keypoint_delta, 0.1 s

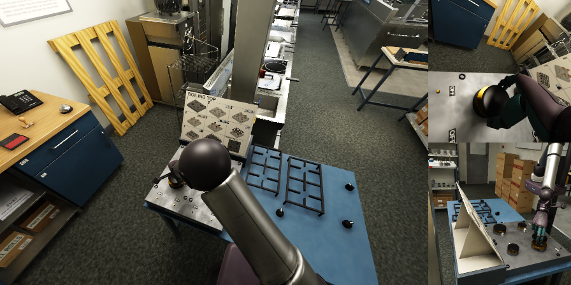R -194 758 436, 0 100 -1, -50 1 87, 78, tips 15 2 125, 24 95 126, 6 95 125, -10 42 56, -22 42 51. Base. Camera 885, 0 75 66, 100 0 0

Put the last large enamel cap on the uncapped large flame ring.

R488511505493501515508500490t501531498i499485501m500484499r500500500l501500500 B500500500
